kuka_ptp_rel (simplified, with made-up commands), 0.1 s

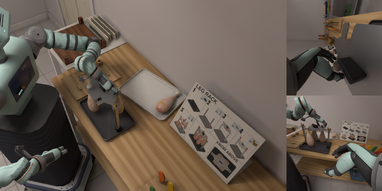R joints 0 86 7 120 143 -69 18, 342 -276 250, -33 50 -80, 84 55 0, 46, tips 12 10 105, 18 68 105, 4 69 105. L joints 56 41 -43 125 66 -118 52, 489 121 234, 42 43 -80, -72 70 0, 46, tips 12 -10 105, 18 -69 105, 3 -69 106. Torso joints 291. Base. Camera 815 -722 1262, -13 62 -77, 98 20 0

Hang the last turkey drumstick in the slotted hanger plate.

L: PTP_REL {A1 0.55, A2 0.02, A3 0.28, A4 0.19, A5 1.06, A6 -0.66, A7 0.26}
L: GRIP(46.2)
